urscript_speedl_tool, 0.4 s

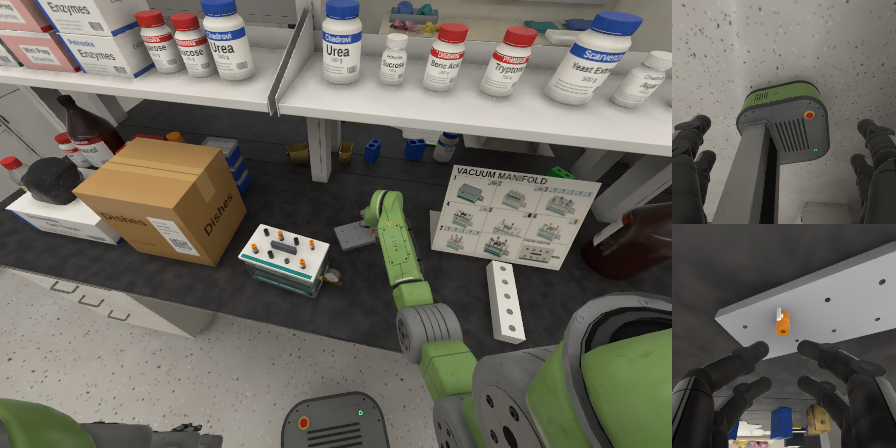R 136 702 571, 2 86 51, -100 0 4, 25, tips 18 -21 147, 18 20 147, -18 20 147, -18 -20 146. L -440 988 -72, 29 96 -3, 12 0 99, 126, tips 18 74 147, 18 -74 147, -18 -74 147, -18 74 147. Base. Head -8 51. Camera 1682, 0 78 62, 100 0 0

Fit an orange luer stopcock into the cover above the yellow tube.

speedl(in_tool([0.029, 0.000, 0.048, 0.00, 0.00, 0.00]), a=5) # right
rq_move(226) # right
set_thumb([0.000, 0.015, 0.000]) # right
set_index([0.000, -0.015, 0.000]) # right
set_middle([0.000, -0.011, 0.000]) # right
set_ring([0.000, 0.010, 0.000]) # right
speedl(in_tool([0.000, 0.000, 0.000, 0.00, 0.00, 0.00]), a=5) # left
rq_move(0) # left
set_thumb([0.000, 0.000, 0.000]) # left
set_index([0.000, 0.000, 0.000]) # left
set_middle([0.000, 0.000, 0.000]) # left
set_ring([0.000, 0.000, 0.000]) # left
set_base([0.000, 0.000, 0.000])
set_head([0.00, 0.00])
